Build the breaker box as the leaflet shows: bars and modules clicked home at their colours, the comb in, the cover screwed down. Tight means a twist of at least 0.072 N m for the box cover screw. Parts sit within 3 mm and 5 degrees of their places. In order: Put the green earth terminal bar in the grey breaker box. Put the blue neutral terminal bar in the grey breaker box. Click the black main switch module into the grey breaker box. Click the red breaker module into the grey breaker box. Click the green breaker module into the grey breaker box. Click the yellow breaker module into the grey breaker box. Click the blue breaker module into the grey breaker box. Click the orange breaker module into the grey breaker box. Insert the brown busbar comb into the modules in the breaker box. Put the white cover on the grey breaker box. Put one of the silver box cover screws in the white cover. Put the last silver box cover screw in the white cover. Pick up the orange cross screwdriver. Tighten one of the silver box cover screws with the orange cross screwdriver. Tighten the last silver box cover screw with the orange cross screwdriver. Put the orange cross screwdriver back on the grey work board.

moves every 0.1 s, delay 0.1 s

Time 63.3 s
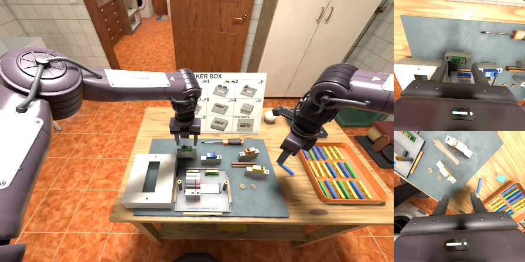C548 R576626329499600500570501571054e616533270 L490639355499600500600501495060e439540308

hold
R499499498
hold
hold
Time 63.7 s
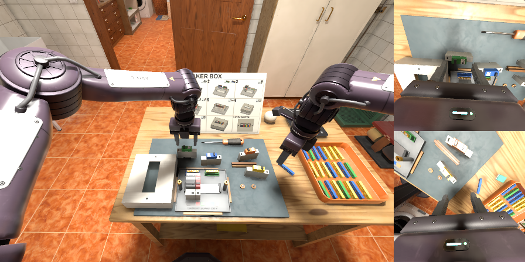C548 R576626329499600500570501571054e616533270 L490639355499600500600501495060e438540308

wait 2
L498503499
L498506499
L499511498
L499516498
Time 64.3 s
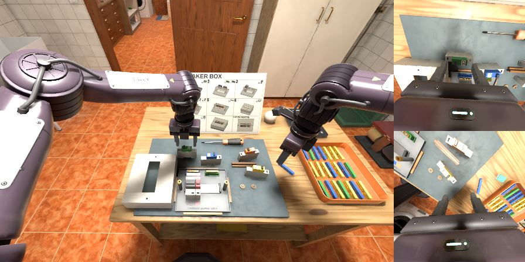C548 R576626329499600500570501571054e616533270 L490642355499600500600501495060e439542308

L499518498500499499500
L499516498
L498513497
L498508498
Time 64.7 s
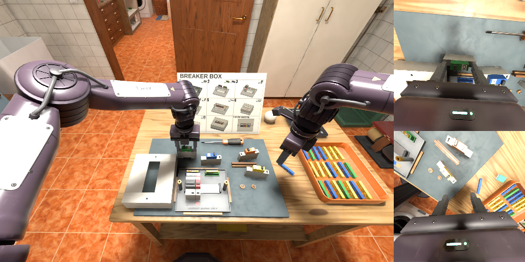C548 R576626329499600500570501571054e616533270 L490649354500600500600500496060e439546309

hold
R499499499
L499499499500500500460
L499499499500500500460
L499499499500500500460
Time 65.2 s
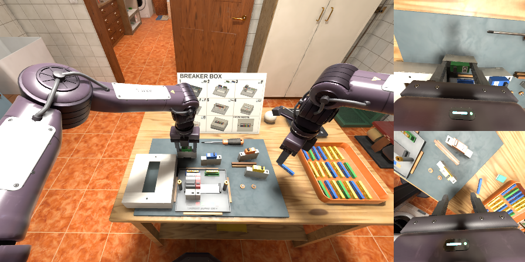C548 R576626329499600500570501571054e616533270 L489650354500600500600500496060e439547309

hold
hold
L499499498500500500460
L499499498500500500490
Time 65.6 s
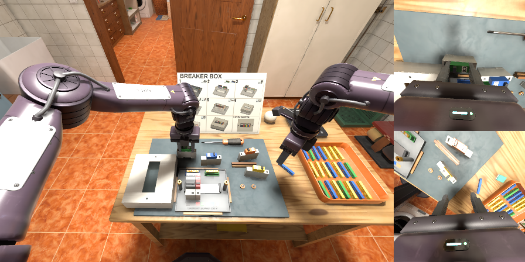C548 R576626329499600500570501571054e616533270 L490650354500600500600500496042e439547309

L499500499500500500490
L499500499500500500490
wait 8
R499499499500503500500 L499494498500499500500
R499499499500507500500 L500486496500497500500
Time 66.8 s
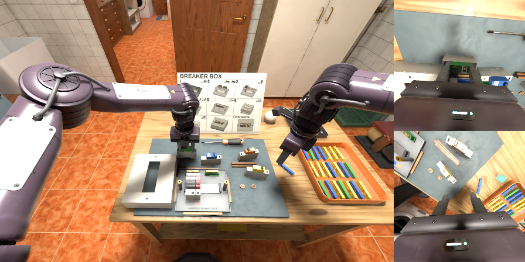C548 R576626329499600500571501571054e616533270 L489650354500600500600500496042e439547309

R499499498500512499500 L504473491500489500500
R499499498500516499500 L507464483500481500500e494484497
R499499498501517500500 L510461477500473500500e493483496
R499499499501518500500 L513464472500468500500e497483496
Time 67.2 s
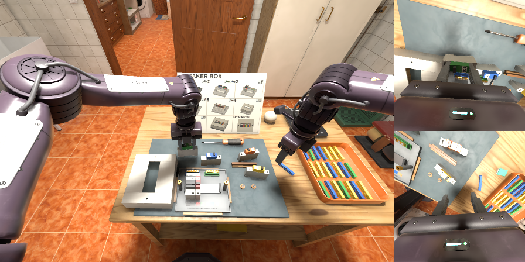C548 R576626329500600500585500552054e617534270 L493636348500600500597500524042e435540307

R499499499500519500500 L515471469500464500500e499484496
R499499499500519500500 L516479468500463500500e503484496
R500500499500518499500 L515484468499462500500e506482495
R500499499500518499500 L515486468499462499500e506488497
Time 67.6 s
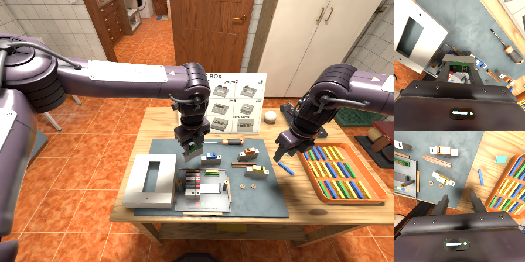C548 R576626329500600500596500529054e617535271 L499626336500600501575500566042e435532305

R499498499500519500500 L515489468500462499500e507490497
R498499499500519500500 L514493469500463500500e509495499
R499499499500518500500 L514500472499466500500e509503502
R499499499500516500500 L511509476499471500500e511503502
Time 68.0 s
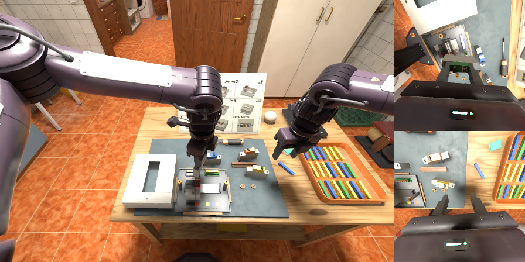C548 R576626329500600500600500501054e617536271 L506623323500600501527499596042e438530305

R499500499500512500500 L507520484500481500500e511506503
R499499499500508500500 L503527491500490500500e509513505
L500531496e507518506
L499530499e507517505
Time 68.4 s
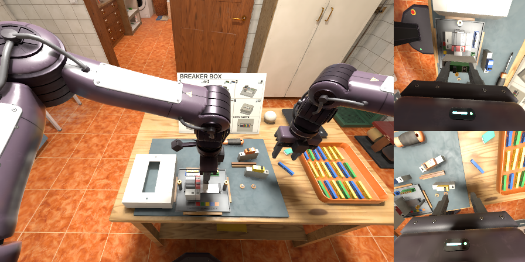C548 R576626329500600500599500484054e617536271 L508634317499600500502500600042e442534307

L499523498
L499514498
L499506499
hold
